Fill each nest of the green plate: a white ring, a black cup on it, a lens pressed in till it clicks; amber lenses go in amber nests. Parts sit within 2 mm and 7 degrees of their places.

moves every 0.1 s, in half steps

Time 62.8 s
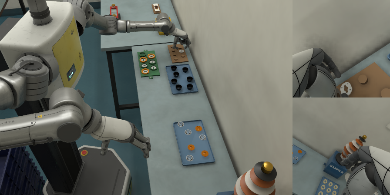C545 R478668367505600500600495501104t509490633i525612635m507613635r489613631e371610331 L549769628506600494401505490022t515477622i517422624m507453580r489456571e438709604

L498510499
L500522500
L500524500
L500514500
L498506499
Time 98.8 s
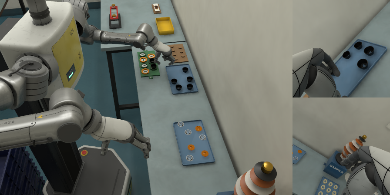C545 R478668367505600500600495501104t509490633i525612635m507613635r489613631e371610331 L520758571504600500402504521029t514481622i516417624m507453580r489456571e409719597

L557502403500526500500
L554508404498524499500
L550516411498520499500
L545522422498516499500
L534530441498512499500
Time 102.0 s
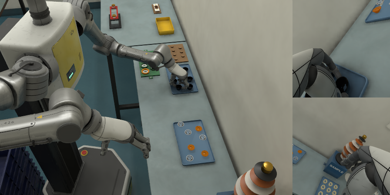C545 R478668367505600500600495501104t509490633i525612635m507613635r489613631e371610331 L538775542504600498410504543020t515476622i517425624m507453580r489456571e432728584

Lt500495499i501506498m500500496r500500497
L497498501t500495499
L497492501t501494499m500500497r500500497
L497482501t501493499i501506499m500500497r500500497
L498468504t501493499m500500497r500500497
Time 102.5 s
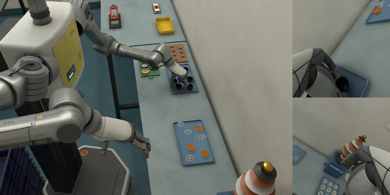C545 R478668367505600500600495501104t509490633i525612635m507613635r489613631e371610331 L537773542504600498410504543018t516475622i518427624m507453575r489456566e432727585

L496456507t500494499i501506498m500500497r500499497
L488448523500496500500t500494499m500500497r500499497
L477450542500492500500e479484527
L466456568500490500500t500494499m500500497r500499497e459480534
L455466583499486502500
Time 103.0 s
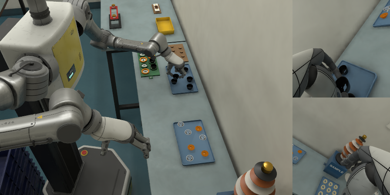C545 R478668367505600500600495501104t509490633i525612635m507613635r489613631e371610331 L532761552504600499408504538018t516475622i518427624m507453570r489455562e427724591

L449476595499484502500m500499497r500499498
L448484599500482500500
L448490599500480500500
L448496599500478500500
L447498601502478501500
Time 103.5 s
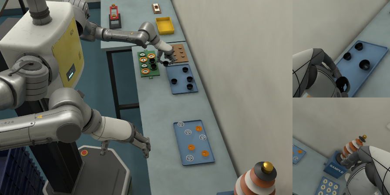C545 R478668367505600500600495501104t509490633i525612635m507613635r489613631e371610331 L519758578504600498402504521019t516475622i518427624m507452568r489454561e409716600

L447500601502478501500
L448502599502480501500
L448506599500480500500
L449510598500482500500
L450516593502484501500
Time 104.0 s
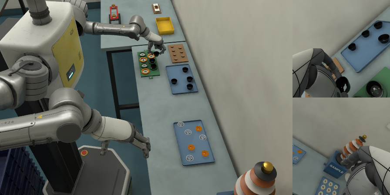C545 R478668367505600500600495501104t509490633i525612635m507613635r489613631e371610331 L506759604504600499400504504019t516475622i518427624m507452568r489454561e393709604

L455520583502486501500e463490496
L463526569503488499500e472496494
L474532547500492500500e484502491
L484534530500494500500e494508490
L492530514
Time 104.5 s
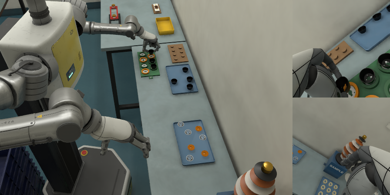C545 R478668367505600500600495501104t509490633i525612635m507613635r489613631e371610331 L499767618504600499400504495019t516475622i518427624m507452568r489454561e387708603

L495522504
L498510499
hold
hold
hold
L498508499
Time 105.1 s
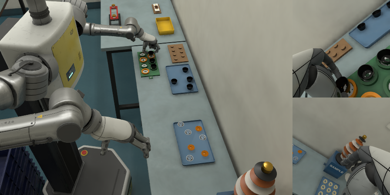C545 R478668367505600500600495501104t509490633i525612635m507613635r489613631e371610331 L499770618504600500400504495019t516475622i518427624m507452568r489454561e387709602

L499518502
L499518502
L498512499
hold
hold
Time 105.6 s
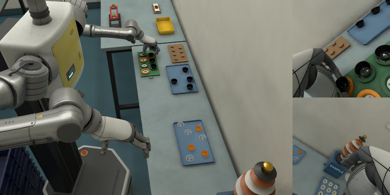C545 R478668367505600500600495501104t509490633i525612635m507613635r489613631e371610331 L499773618504600500400504495019t516475622i518427624m507452568r489454561e388710600

L499498502
hold
Lt500495499i500504499
Lt500498500i500502500
Lt500501500i500499500
hold
Lt500501500
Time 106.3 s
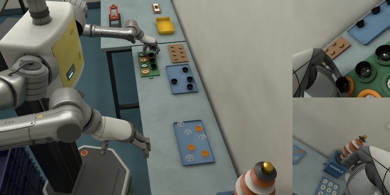C545 R478668367505600500600495501104t509490633i525612635m507613635r489613631e371610331 L499773618504600500400504495021t515476622i517425624m507452568r489454561e388710601

Lt500501500i500499500
Lt500503500i500497500
Lt499507500i499492499m500501504r500501503
Lt499505500m500501507r500501506
Lt500502500i499496500m500502508r500502507
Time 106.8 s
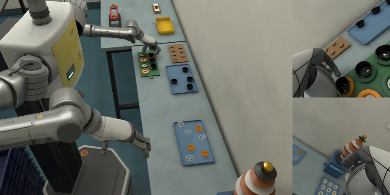C545 R478668367505600500600495501104t509490633i525612635m507613635r489613631e371610331 L499773618504600500400504495029t514481622i517418623m507453571r489455564e388710601

Lm500500507r500501506
Lm500500505r500501505
L498496499
L498490499m500500502
L498482499
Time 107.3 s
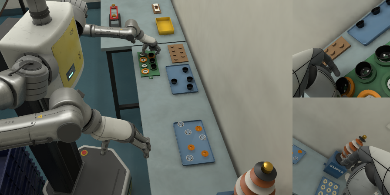C545 R478668367505600500600495501104t509490633i525612635m507613635r489613631e371610331 L499773618504600500400504495029t515481622i516418624m507453579r489457571e388710601

L502466496500502500500
L508454486
L523452467500504500500
L538456448500506500500
L551464427500510500500
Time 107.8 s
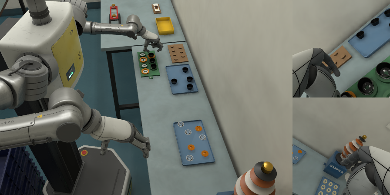C545 R478668367505600500600495501104t509490633i525612635m507613635r489613631e371610331 L504762611504600500400504498029t515481622i516418624m507453580r489457571e390708603

L559474416500512500500
L562482411500512500500
L562488411500512500500
L563492409498514499500
L565494410498514499500
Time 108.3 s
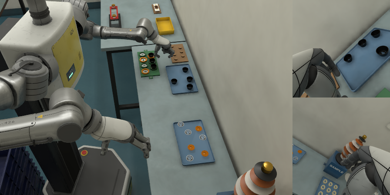C545 R478668367505600500600495501104t509490633i525612635m507613635r489613631e371610331 L520758589504600500400504509029t515481622i516418624m507453580r489457571e406715601

L562496411498514499500
L563498409501514498500
L562500411501514498500
L564502412498514499500
L562506411498514499500
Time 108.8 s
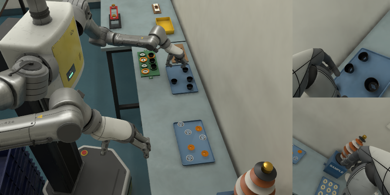C545 R478668367505600500600495501104t509490633i525612635m507613635r489613631e371610331 L537759565504600500402504521029t515481622i516418624m507453580r489457571e427721594

L562510411500512500500
L555516419500510500500e570524447
L550520429498508499500
L536528447498506499500
L524532463499504497500
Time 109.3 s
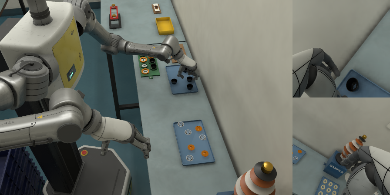C545 R478668366505600500600495501104t509490633i525612635m507613635r489613631e371610331 L551764545503600499405503530029t515481622i516418624m507453580r489457571e444726582

L512528482
L504520493
L499510502500500500500
hold
hold
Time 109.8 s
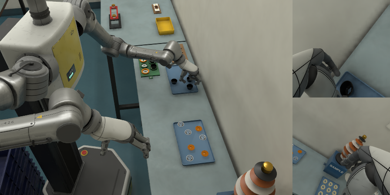C545 R478668367505600500600495501104t509490633i525612635m507613635r489613631e371610331 L553768543504600499405504530029t515481622i516418624m507453580r489457571e445728579

hold
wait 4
L501508503
L504516502
L502524501
L499526502
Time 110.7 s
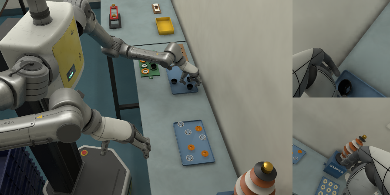C545 R478668367505600500600495501104t509490633i525612635m507613635r489613631e371610331 L553772543504600499405504530029t515481622i516418624m507453580r489457571e445728578

L497522501
L497512501
L499504502
hold
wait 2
Lt500497500i500503500
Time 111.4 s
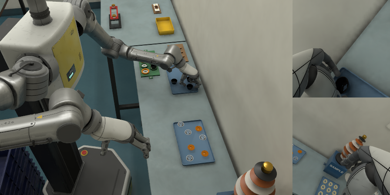C545 R478668367505600500600495501104t509490633i525612635m507613635r489613631e371610331 L553775543504600499405504530029t515481622i516418624m507453580r489457571e444729577

Lt501496500i501504500
Li501505500
Li501505500
Lt500497500i500505500
Lt500496500i500505500
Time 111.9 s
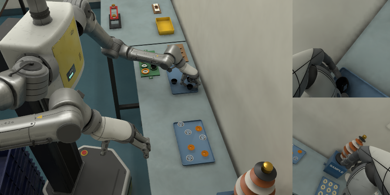C545 R478668367505600500600495501104t509490633i525612635m507613635r489613631e371610331 L553775543504600499405504530020t515476622i517425624m507453580r489457571e444729577

Lt501495500i501505500
Lt500499499i500502499
Lt500496499i501504498m500500498r500500498
Lt500495498i501506497m500500496r500500497
L497496501t500494499i501505498
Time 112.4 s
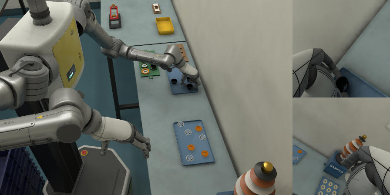C545 R478668367505600500600495501104t509490633i525612635m507613635r489613631e371610331 L553775543504600499405504530018t516475622i518427623m507453577r489457569e444729577

L497488501t500494499i500506499m500500497r500500497
L497474501t500494499m500500497r500500497
L497460501t500494499m500500497r500500497
L486450509t500494499m500500497r500499497
L470446518500498500500t500494499m500500497r500499497
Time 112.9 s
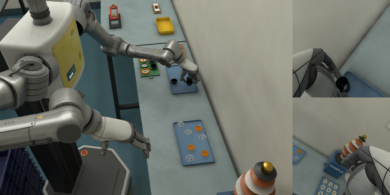C545 R478668366505600500600495501104t509490633i525612635m507613635r489613631e371610331 L552766544504600499405504530018t516475622i517427624m507453573r489456564e444728580

L446450532500494500500
L424460543500492500500t500494499m500500497r500499497
L410472553499492502500
L403482557499492502500
L401490558499490502500t500495499i501506498m500499498r500498499
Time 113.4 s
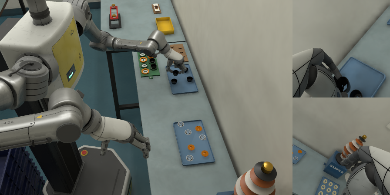C545 R478668367505600500600495501104t509490633i525612635m507613635r489613631e371610331 L531758556504600499403504523018t516474622i517427624m507453569r489455561e426725590

L401496558500488500500
L400500559500488500500
L401504558499490502500
L402508559499490502500
L403512557500490500500
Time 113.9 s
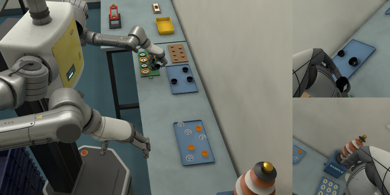C545 R478668367505600500600495501104t509490633i525612635m507613635r489613631e371610331 L506759571504600499401505514018t516475622i518427624m507452568r489453560e397719595

L411518552502492501500
L423524545502494501500
L442532535500496500500e439484483
L463538523499496502500
L478536511
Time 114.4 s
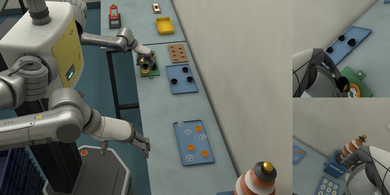C545 R478668367505600500600495501104t509490633i525612635m507613635r489613631e371610331 L490766580504600499400504509018t516475622i518427624m507452568r489453560e377713592

L491528504
L497516501
L499506502
hold
hold
hold
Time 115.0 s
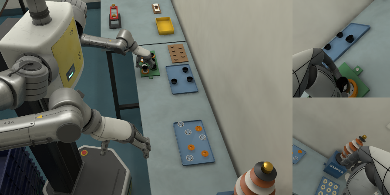C545 R478668367505600500600495501104t509490633i525612635m507613635r489613631e371610331 L490769580504600499400504509018t516475622i518427624m507452568r489453560e376714591

L500510500
L502522501
L502522501
L501514503
hold
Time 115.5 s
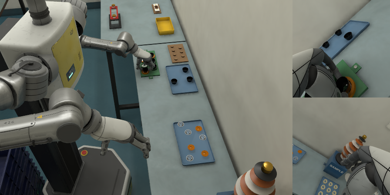C545 R478668367505600500600495501104t509490633i525612635m507613635r489613631e371610331 L490773581504600500400504509018t516475622i518427624m507452568r489453560e377715589

hold
L498498499
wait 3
Lt500497500i500503499
Lt500501500i500501500
Li500499500
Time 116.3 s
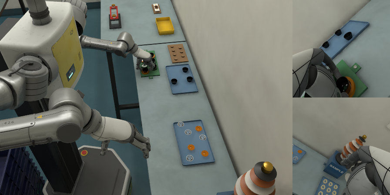C545 R478668367505600500600495501104t509490633i525612635m507613635r489613631e371610331 L490773580504600500400504509019t515475622i517427624m507452568r489453560e377716589

hold
Lt500501500i500499500
Li500499500
Lt499505500i499494500m500500501
Lt499506501i499492499m500501506r500502505
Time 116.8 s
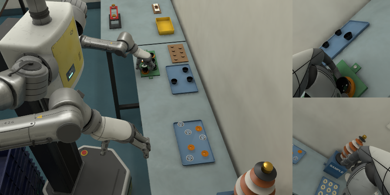C545 R478668367505600500600495501104t509490633i525612635m507613635r489613631e371610331 L490773580504600500400504509023t515478622i517424624m507452568r489453560e377716589

Lt499504501i499493500m500502508r500501505
Lt500501500i500497500m500501508r500501506
Lm500500506r500501505
Lm500499504r500501505
Lm500499503r500502504
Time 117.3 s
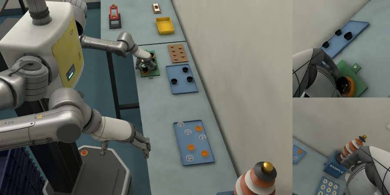C545 R478668367505600500600495501104t509490633i525612635m507613635r489613631e371610331 L490773580504600500400504509029t514481622i517418624m507453578r489455569e377716589

hold
L499494502
L499486502
L502472501
L506458501500504500500
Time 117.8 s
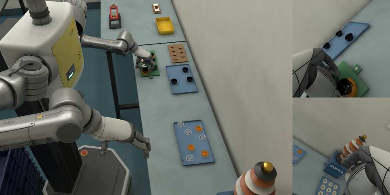C545 R478668367505600500600495501104t509490633i525612635m507613635r489613631e371610331 L490770580504600500400504509029t514481622i517418624m507453580r489457571e377715590

L525448500501508498500
L554446502500512500500
L583454502500518500500
L603468503500522500500
L612480504498526499500
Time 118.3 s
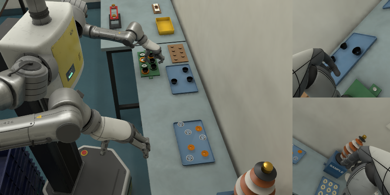C545 R478668367505600500600495501104t509490633i525612635m507613635r489613631e371610331 L506759580504600500402504522029t514481622i517418624m507453580r489457571e395710603

L614488503498528499500e627476543
L614496503500528500500e627478530
L613502502500528500500e627480517
L608508502499526497500
L599516501499522497500
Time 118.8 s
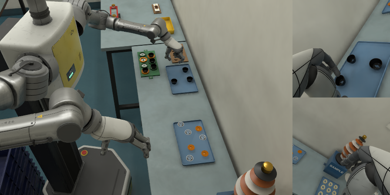C545 R478668367505600500600495501104t509490633i525612635m507613635r489613631e371610331 L536759581503600498411503545029t514481622i517418624m507453580r489457571e427704610

L581528501501516498500
L559536500501512498500
L532536499
L512528499501504498500
L500518500
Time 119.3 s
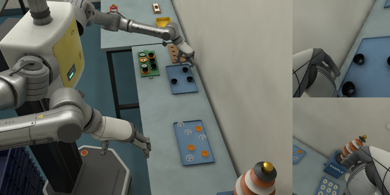C545 R478668367505600500600495501104t509490633i525612635m507613635r489613631e371610331 L550767581503600498416504554029t514481622i517418624m507453580r489457571e443705606

L498508499
hold
hold
hold
hold
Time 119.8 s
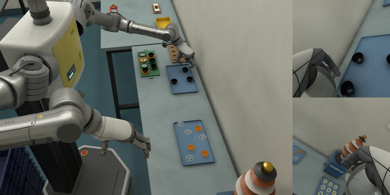C545 R478668367505600500600495501104t509490633i525612635m507613635r489613631e371610331 L550768581503600498416504554029t514481622i517418624m507453580r489457571e443705606

L498516499
L500532500
L500534500
L498522499
L498508499
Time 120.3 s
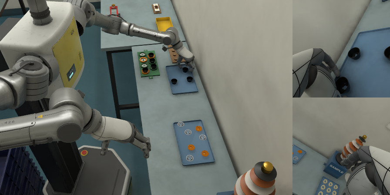C545 R478668367505600500600495501104t509490633i525612635m507613635r489613631e371610331 L550775581503600498416504554029t514481622i517418624m507453580r489457571e444708603

hold
L497498501
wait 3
Lt500497500i500503500
Lt501496500i500504500
Li501505500
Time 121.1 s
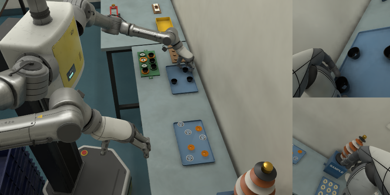C545 R478668367505600500600495501104t509490633i525612635m507613635r489613631e371610331 L550775581503600498416504554026t515479622i517420624m507453580r489457571e444708603

Li500505500
Lt500498500i500505500
Lt501496500i501505500
Li501502500
Lt500498499i500502499
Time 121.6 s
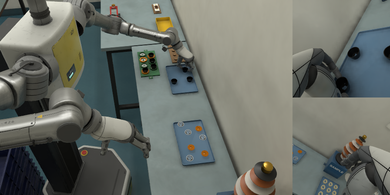C545 R478668367505600500600495501104t509490633i525612635m507613635r489613631e371610331 L550775581503600498416504554020t515476623i518425624m507453580r489457571e444708603

Lt500496499i500505498m500500497r500500497
Lt500495499i500506498
L500494500t500494499i501507498m500500496r500500497
L500486500t500494499m500500497r500500497
L497474501t500494499m500500497r500500497
